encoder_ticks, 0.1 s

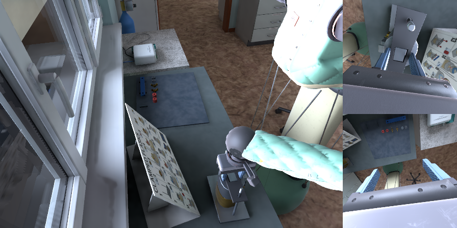R joints 100 60 -68 114 108 -115 59, 633 -332 610, 0 0 -100, 0 -100 0, 110. L joints 73 81 -92 126 82 -74 -48, 546 429 160, -4 -10 -99, 100 -4 -3, 48. Torso joints 763. Camera 792 830 882, -9 -72 -69, -99 17 -4
3182,2735,1277,3345,3276,736,2715,110,2880,2972,1001,3477,2984,1211,1506,48,763

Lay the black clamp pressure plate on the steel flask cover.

3182,2735,1277,3345,3276,736,2715,110,2880,2971,1002,3475,2985,1211,1505,62,763
